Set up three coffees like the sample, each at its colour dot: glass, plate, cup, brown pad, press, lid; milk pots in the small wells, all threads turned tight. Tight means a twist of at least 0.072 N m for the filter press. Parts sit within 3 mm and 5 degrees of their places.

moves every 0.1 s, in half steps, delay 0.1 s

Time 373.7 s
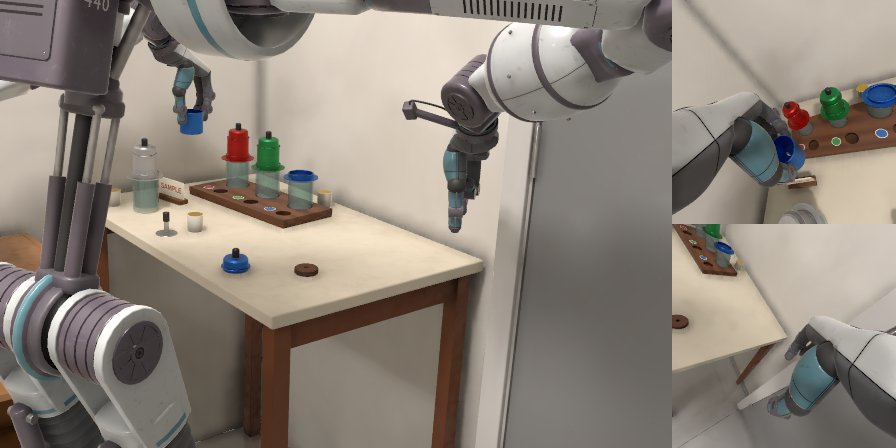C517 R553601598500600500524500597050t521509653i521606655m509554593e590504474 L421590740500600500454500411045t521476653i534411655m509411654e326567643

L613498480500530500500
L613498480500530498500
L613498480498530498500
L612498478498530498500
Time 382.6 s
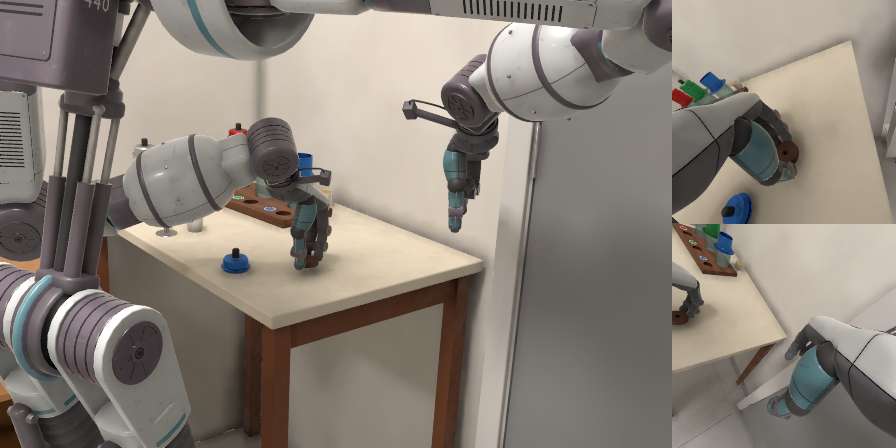C517 R553601598500600500524500597050t521509653i521606655m509554593e590504474 L489635635500600500464500407037t521473654i534416655m509416655e368613603

hold
hold
hold
L499486504
L498472512
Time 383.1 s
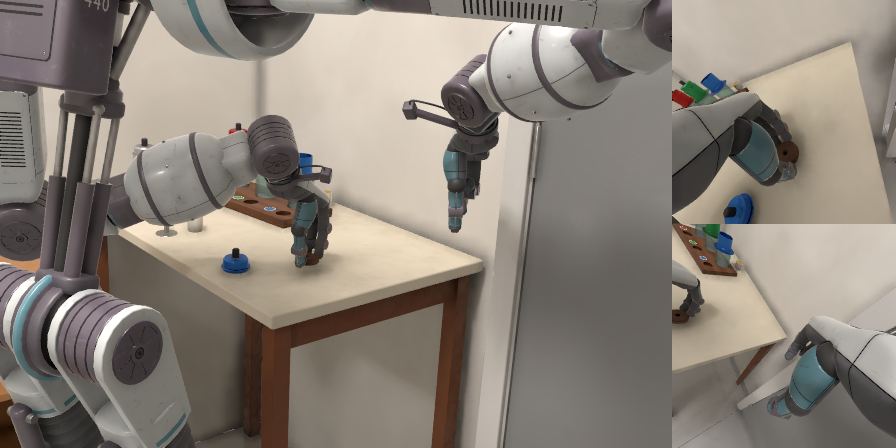C517 R553601598500600500524500597050t521509653i521606655m509554593e590504474 L490634635500600500464500407037t521473654i534416655m509416655e369613603

L497456540
L496452568
L495450595e510474559
L494456603e507472562
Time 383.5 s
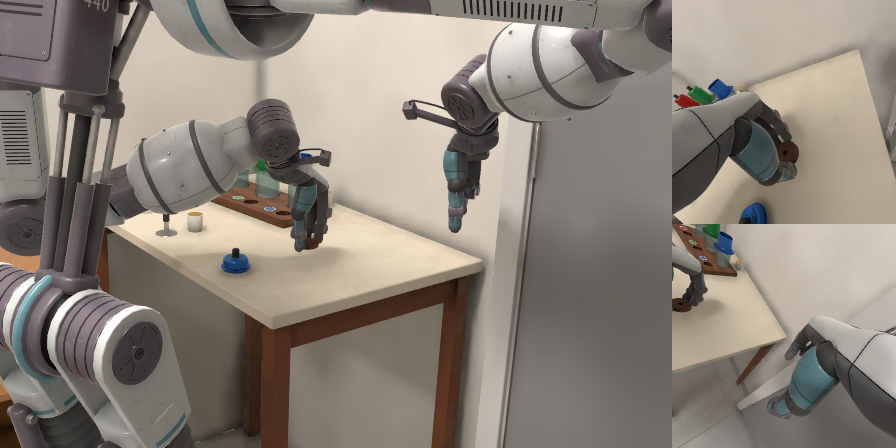C517 R553601598500600500524500597050t521509653i521606655m509554593e590504474 L489625645500600500464500407037t521473654i534416655m509416655e371610611

L493456606e505470562
L493458604e508472556
L495454605e508468556
L493456606
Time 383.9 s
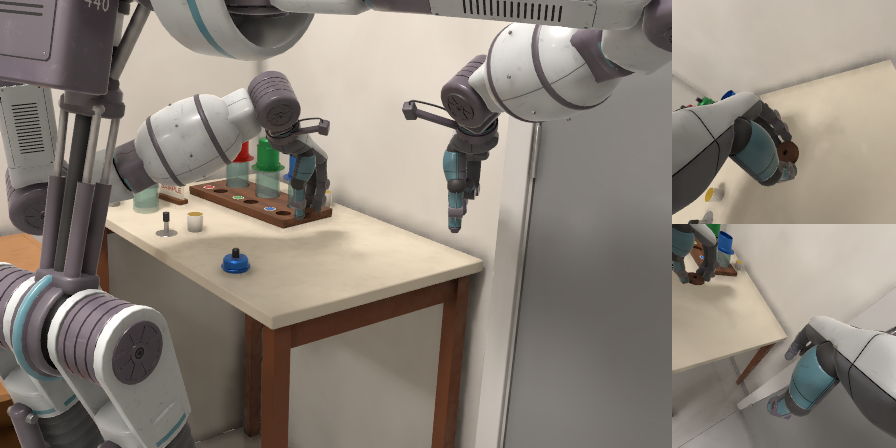C517 R553601598500600500524500597050t521509653i521606655m509554593e590504474 L488618663500600500464500407037t521473654i534416655m509416655e372606620

L493456606
L493458604
L493458604
L493456604
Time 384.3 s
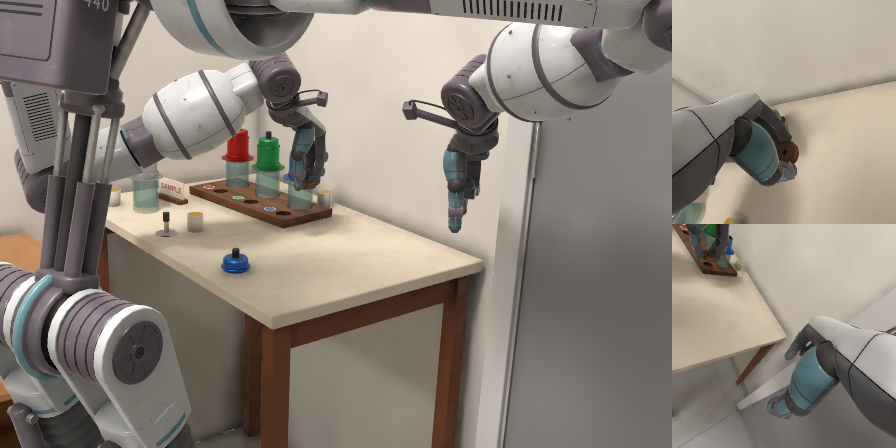C517 R553601598500600500524500597050t521509653i521606655m509554593e590504474 L486609685500600499464499407037t521473654i534416655m509416655e374599630

L493456606
L493456604e513458553
L493458604e515456552
L493462604t500493499i499503499m500504499e518456548
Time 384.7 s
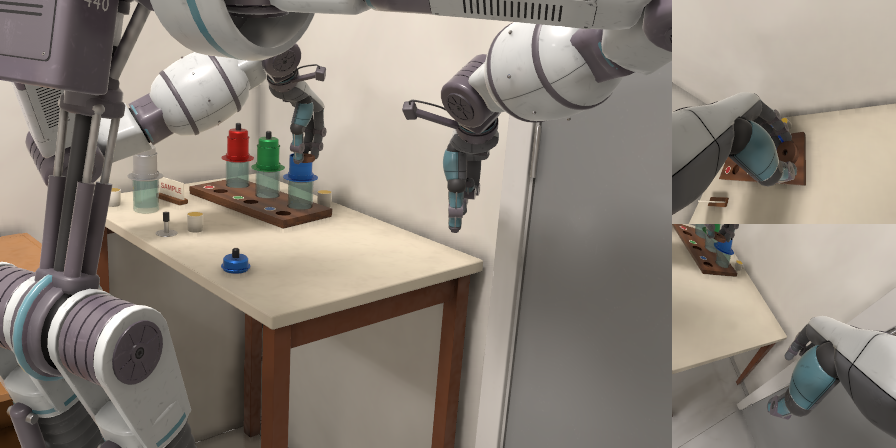C517 R553601598500600500524500597050t521509653i521606655m509554593e590504474 L484600706500600499464499407037t521473654i534416655m509416655e377591641

L494476603
L495496593t501492499
L497518562
L499526528
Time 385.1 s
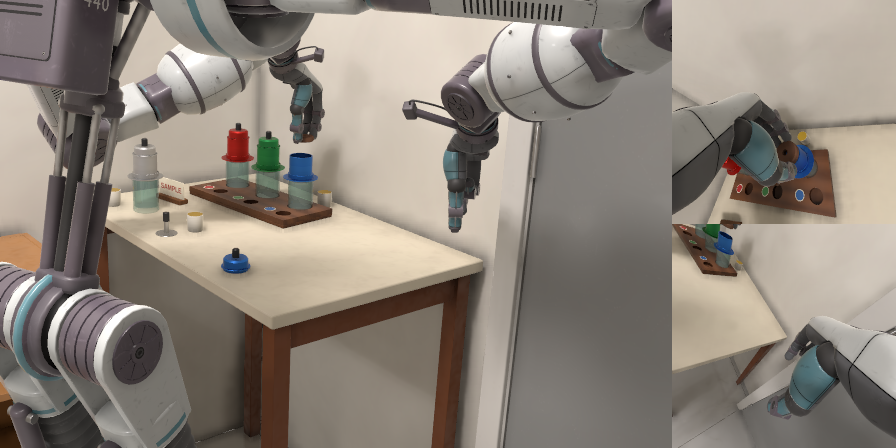C517 R553601598500600500524500597050t521509653i521606655m509554593e590504474 L483595728500600499464499407037t521473654i534416654m510416655e381583650

L499522506
L500510498t500494499
hold
hold
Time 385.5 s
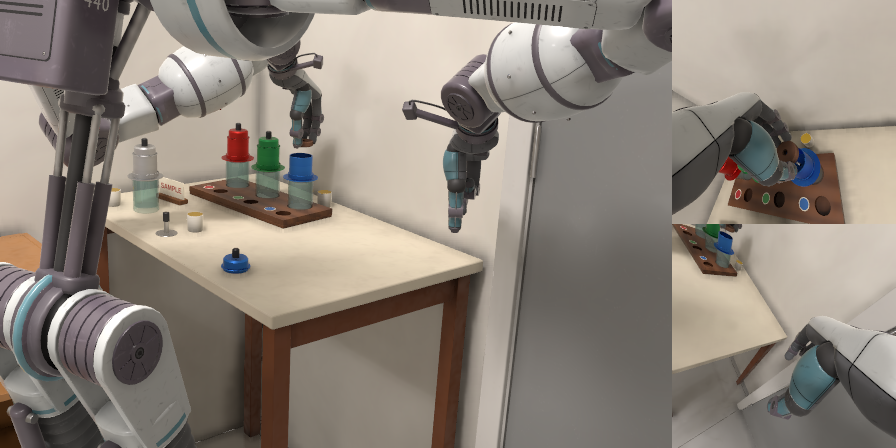C517 R553601598500600500524500597050t521509653i521606655m509554593e590504474 L483599730500600500464500407037t521473654i534416654m510416655e380584649

Li500502500
L498504500502500502500
L496512497503500505500
L497520495505500507500
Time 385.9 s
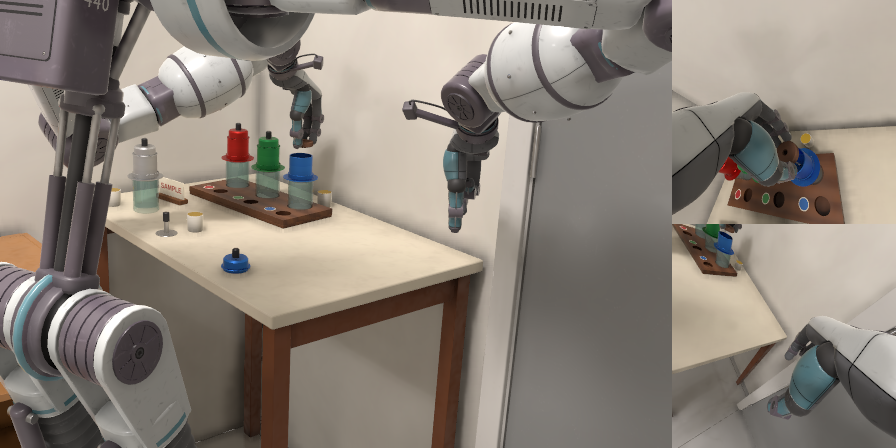C517 R553601598500600500524500597050t521509653i521606655m509554593e590504474 L483599730499600500464500407037t521474654i534416655m510416655e380584649

L498524498
L500522498502500502500
L500518500
L500512500
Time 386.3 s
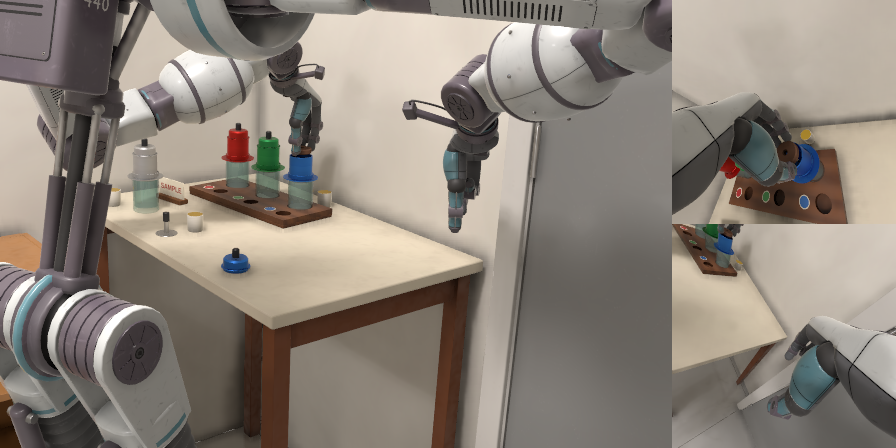C517 R553601598500600500524500597050t521509653i521606655m509554593e590504474 L482603729497600502464501407037t521474654i534416655m510416655e380585648

hold
hold
hold
hold
L500502500500498502500t500496499m500502499
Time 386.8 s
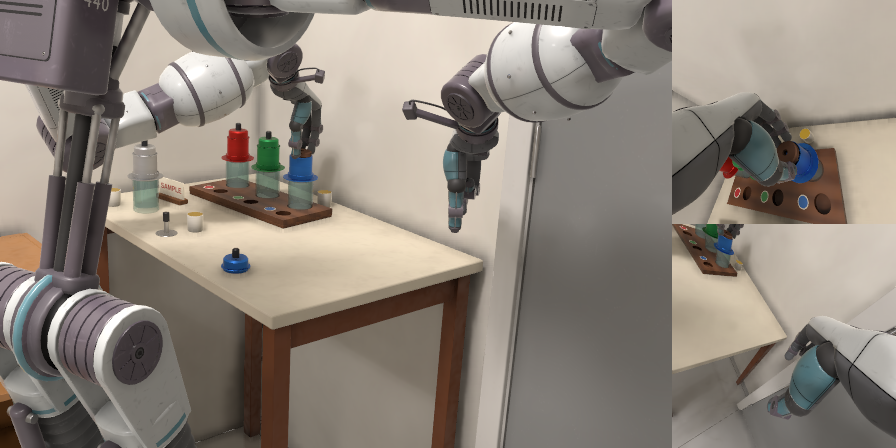C517 R553601598500600500524500597050t521509653i521606655m509554593e590504474 L482604729497600503464501407037t521474654i534416655m510416655e380585647

Lt500499500i500501500m500501500
L500500500500498500500t500501500i500499500m500499500
hold
Li500498500m500499500
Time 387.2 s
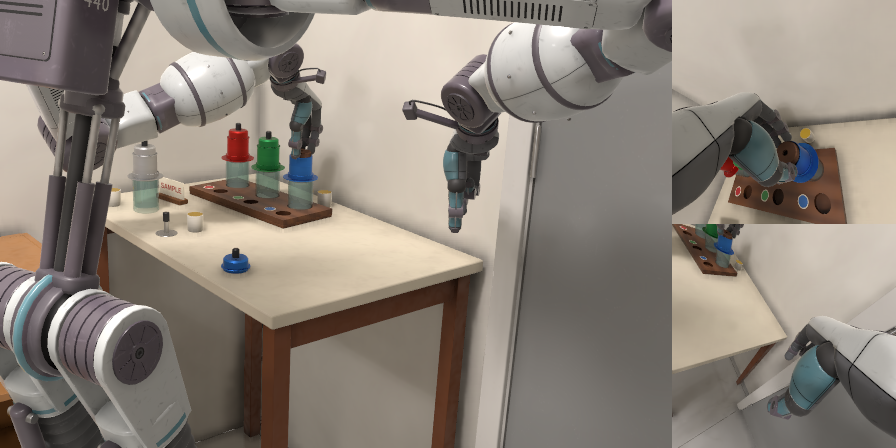C517 R553601598500600500524500597050t521509653i521606655m509554593e590504474 L482604729496600503466501406039t521475654i534416655m510415655e380585647

Lt500501500m500498500
L500498500t500503500i500497500m500496500
L500494500t500506500i500492500m500490500
L498484500t500507500i500490500m500488500
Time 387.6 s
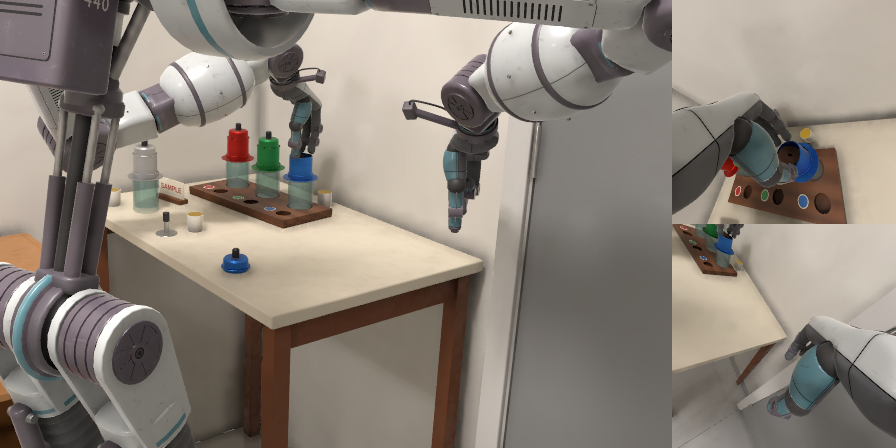C517 R553601598500600500524500597050t521509653i521606655m509554593e590504474 L482604729496600502466501406044t521477654i534413655m510412655e380586647

L493472495500502500500t500504500m499492500
L467468478500508500500t500501500m499497500
L440472461498516500500t500499500m500501500
L416492450498522500500m500501500e393502483
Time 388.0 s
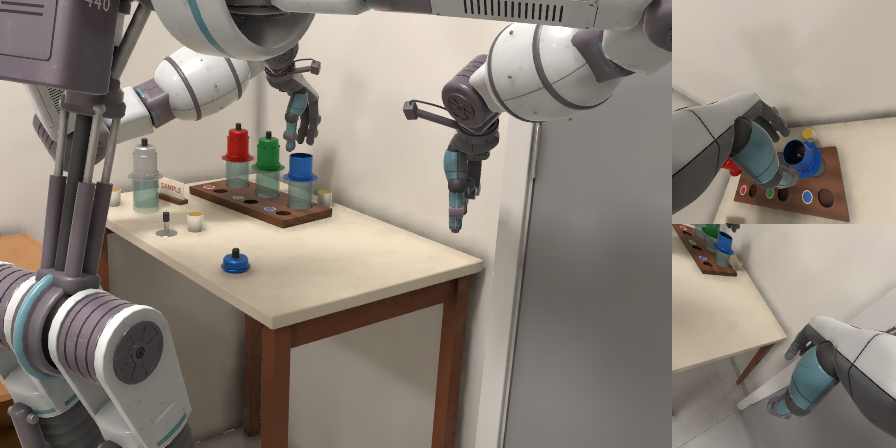C517 R553601598500600500524500597050t521509653i521606655m509554593e590504474 L476599725496600503461501408058t521481654i534404655m509403655e373585647

L408506445498526500500e379500474
L405520442496526499500
L407522440496526499500
L409522441496526499500
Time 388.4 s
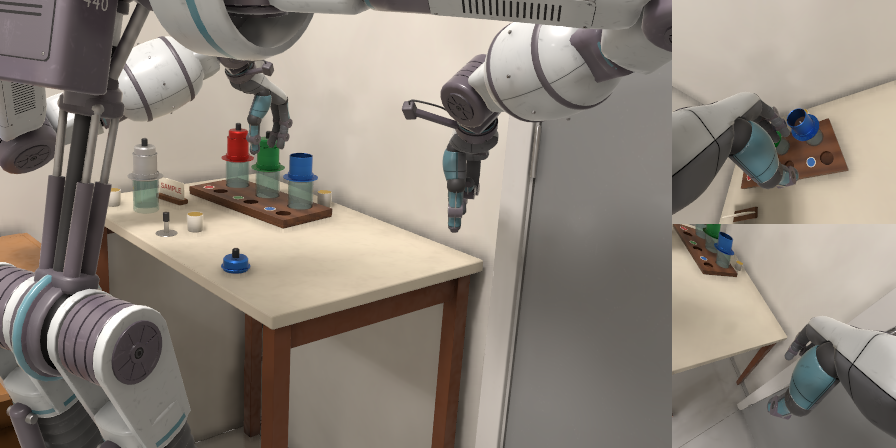C517 R552601598500600500524500597050t521509653i521606655m509554593e590504473 L458601714497600503445501416057t521481654i534404655m509404655e349585640

L409522441496526499500
L407522442496526499500
L405522442496526499500
L407522442496526499500
